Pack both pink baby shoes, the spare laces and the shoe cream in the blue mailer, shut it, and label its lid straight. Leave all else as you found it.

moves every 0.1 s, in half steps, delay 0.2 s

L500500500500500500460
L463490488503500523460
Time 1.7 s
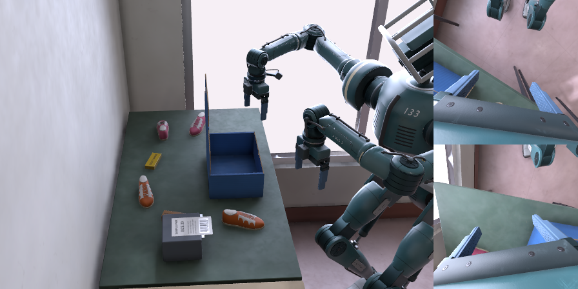C533 R540741679499600500544500410110e596686729 L575740574500600500546500411110e622696516

L405474469508500555464
L369450450507504579500
L364428440504508587500e542500453
L377402433498510588500e544496455
L394382429489512589500e548496455
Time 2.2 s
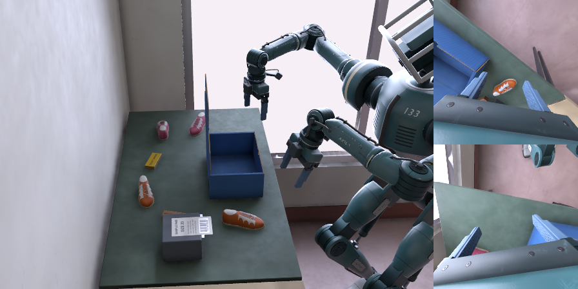C533 R540741679499600500544500410110e596686729 L555733567460592505540522411072e626696511

L418366430481514588500
L442356431474516586500
L465348435466518585500
L488348444458518582500e551510464
L513350455450516579500e552510466
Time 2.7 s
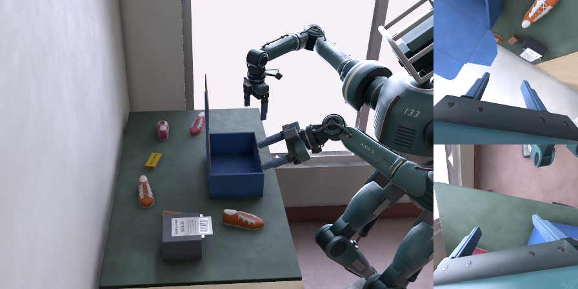C533 R540741679499600500544500410110e596687729 L533700549408539505506527404068e637696499

L536358466445516574500e554514468
L559372481433516573500e556520470
L580378491421516575500
L592404507413514568500
L591440517413510556500
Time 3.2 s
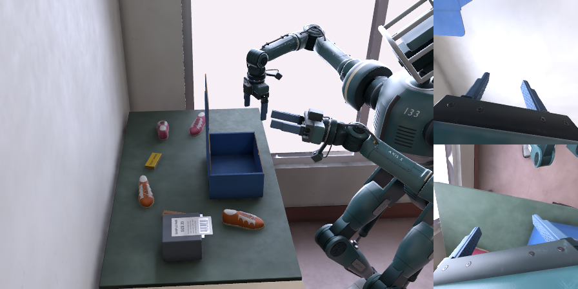C533 R540741679499600500544500410110e596687729 L541664540404477517489473404068e651699491

L584472522414506548500
L580498524410504542500
L572524519407500533500
L565544514406498527500
L550554502417496518500
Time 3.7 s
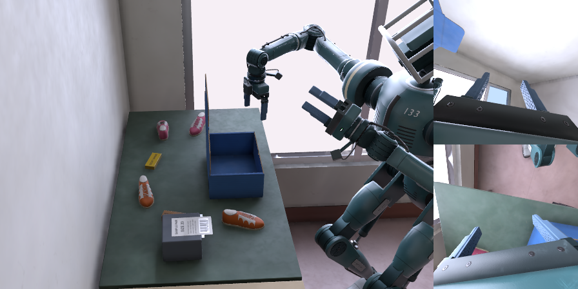C533 R540741679499600500544500410110e596687729 L563653544422463550511412453068e666703485

L533552492434496510500
L522548486447494506500
L520546486451494504500
L518546482451494502500
L517548472452492500500
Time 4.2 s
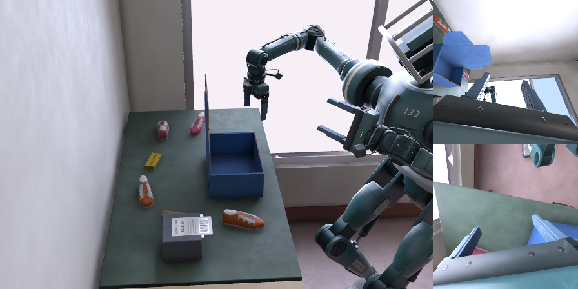C533 R540741679499600500544500410110e596687729 L573666543422490562525404515068e681699483

L516550464452490500500
L517550462452490498500
L517550458452488496500
L516548448452486494500
L519546442453486492500
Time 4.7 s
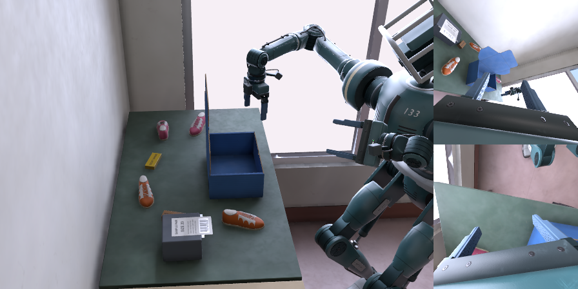C533 R540741679499600500544500410110e596687729 L578679535417516554522421557068e690696483

L519544440453486492500
L522542434453484492500
L525538428453482490500
L529534423455480489500
L531530423457480487500
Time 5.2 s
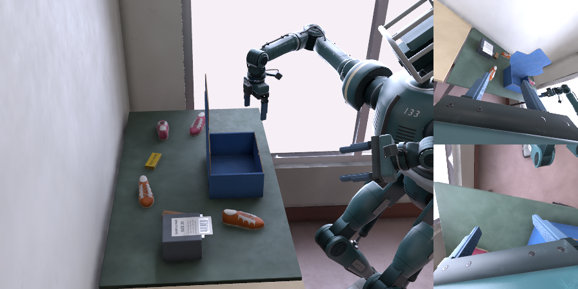C533 R540741679499600500544500410110e596686729 L583691519413539530508452587068e698696484

L531526425459480487500
L532516431463480488500
L534512436467480488500
L534510436469482488500
L524508452477486491500
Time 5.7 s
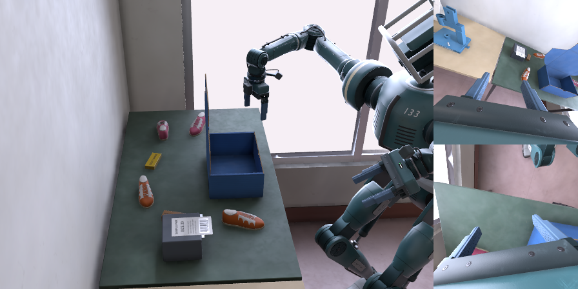C533 R540741679499600500544500410110e596686729 L591697500416553497488486598068e705697486

L511504477
L502500496
hold
L500500500
hold
R496502498500500502500
R491504495499500506500
R485506492497500510500
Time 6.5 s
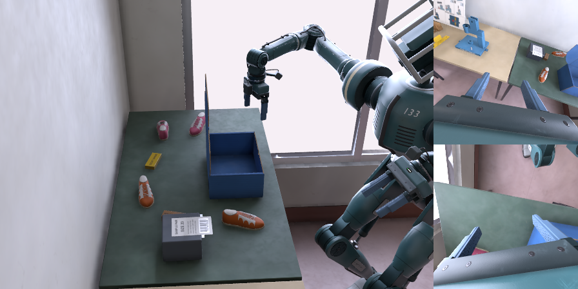C533 R540741679499600500544500410110e596686729 L595698492419556483480500598068e707698486

R479506489494500513500e502504502
R472508485494500517500e502502502
R466506480493498523500e502504502
R461508475491496525500e498514502
R457504469489496529500e498516502
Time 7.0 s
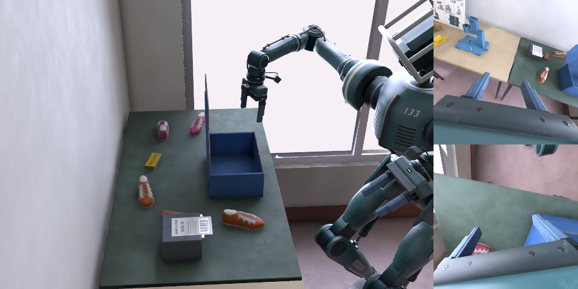C533 R535742676490599497544502410110e596687729 L595698492419556483480500598068e707698486

R454500462486496533500e500512502
R451494456484492536500e500512502
R452488448481490538500e502512504
R455482440479486542500e502518504
R460472431477484544500e500522504
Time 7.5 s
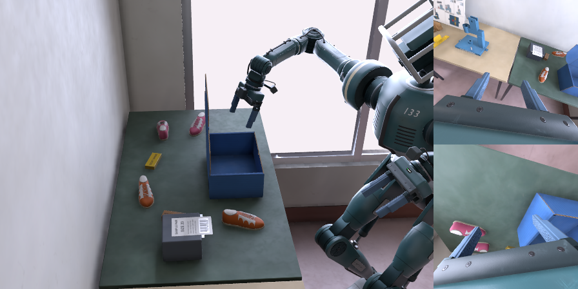C533 R524743668464592486547505412110e596690729 L595699492419556483480500598068e707698486

R465462421475480545500e498518502
R472448416472474549500
R478432413472470553500
R486412418473468559500
R490400430480468564500
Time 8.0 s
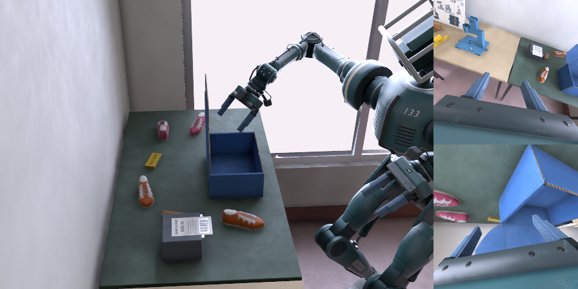C533 R514735650436566461559509420110e596695730 L595699492419556483480500598068e707698486

R494392445488468567500
R502392452494470568500
R513396455498470566500
R528402451502468567500
R542410449506468567500e489526495
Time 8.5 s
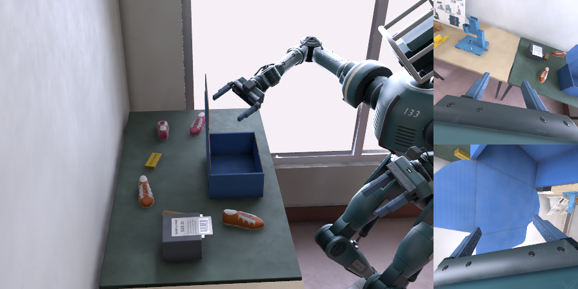C533 R512709633428519434568535436110e596700730 L595698492419556483480500598068e707698486

R557422446510466568500
R567438445514464566500
R573456446521464565500
R577472449525464563500
R578490451531466564500
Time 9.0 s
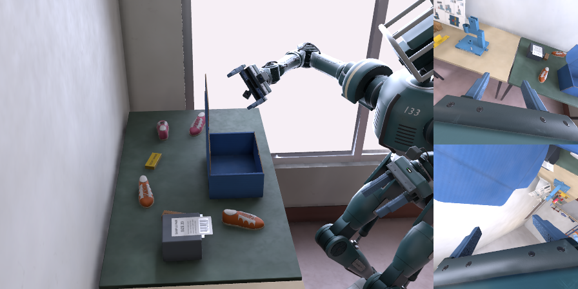C533 R524688620450487414550576459110e593706729 L595699492419556483480500598068e708697486

R572508454535468563500
R563522461539472561500
R550534470541476559500
R537544478544480556500
R522548486544486554500
